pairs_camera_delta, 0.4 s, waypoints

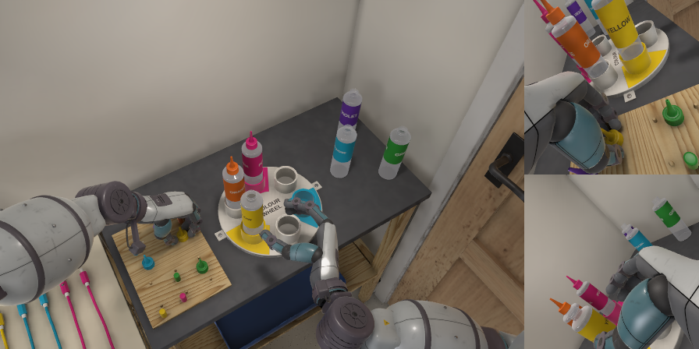R 39 99 927, -77 -36 52, 61 -64 46, 62, tips 22 16 153, 34 99 154, 9 99 154. L -192 139 1050, 2 60 80, -75 54 -38, 22, tips 21 -36 153, 34 -78 155, 9 -79 154. Base. Camera 1757, -1 -59 -81

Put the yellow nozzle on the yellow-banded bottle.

R: position x=-4 y=-3 z=+3 thumb thumb_x=+0 thumb_y=+0 thumb_z=+0 index index_x=+0 index_y=+0 index_z=+0 middle middle_x=+0 middle_y=+0 middle_z=+0 | L: position x=+0 y=-3 z=-4 grip=-20 thumb thumb_x=+2 thumb_y=-24 thumb_z=-7 index index_x=-2 index_y=+12 index_z=-4 middle middle_x=+0 middle_y=+10 middle_z=-4 | base forward=+0 left=+0 turn_left=+0.0
